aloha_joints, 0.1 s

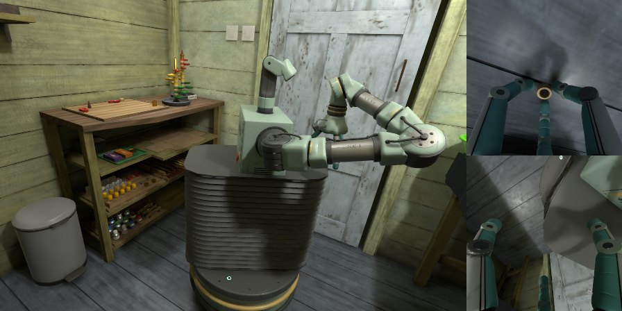R joints 103 27 -49 139 -98 139 161, 238 -139 802, 0 0 -100, 0 100 0, 142, tips 0 -82 147, 71 41 147, -71 41 147. L joints 18 33 -103 43 -130 14 65, 176 374 16, 0 -1 -100, 94 34 0, 35, tips 0 22 147, 23 -13 147, -24 -13 148. Torso joints 11. Base. Camera -135 -925 1117, 4 92 -39, 100 -2 6
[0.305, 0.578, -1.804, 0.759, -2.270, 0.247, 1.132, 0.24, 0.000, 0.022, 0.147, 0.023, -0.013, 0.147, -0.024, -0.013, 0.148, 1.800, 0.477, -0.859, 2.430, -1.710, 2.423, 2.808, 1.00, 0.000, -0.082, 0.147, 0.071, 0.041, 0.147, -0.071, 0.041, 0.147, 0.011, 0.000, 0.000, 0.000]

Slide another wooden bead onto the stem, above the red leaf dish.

[0.302, 0.568, -1.803, 0.739, -2.267, 0.237, 1.131, 0.09, 0.000, 0.016, 0.147, 0.017, -0.010, 0.146, -0.018, -0.010, 0.146, 1.800, 0.477, -0.859, 2.429, -1.710, 2.423, 2.808, 1.00, 0.000, -0.082, 0.147, 0.071, 0.041, 0.147, -0.071, 0.041, 0.147, 0.011, 0.000, 0.000, 0.000]
